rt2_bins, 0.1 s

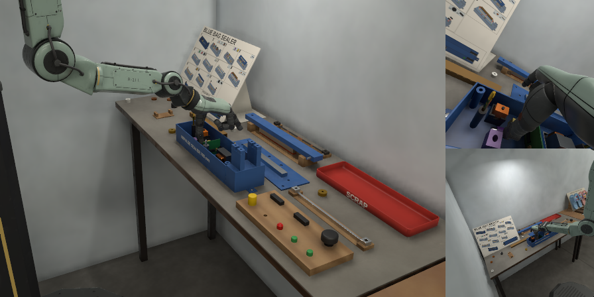R 568 4 47, 25 1 -97, 94 -24 24, 79, tips 20 -9 147, 19 125 148, 8 52 89, -13 49 80. Base. Camera -225 -1154 671, 51 74 -43, 83 -56 2

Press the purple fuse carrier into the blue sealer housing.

0 128 128 128 128 128 128 86 127 129 128 128 128 128 128 128 128 128 128 128 128 128 128
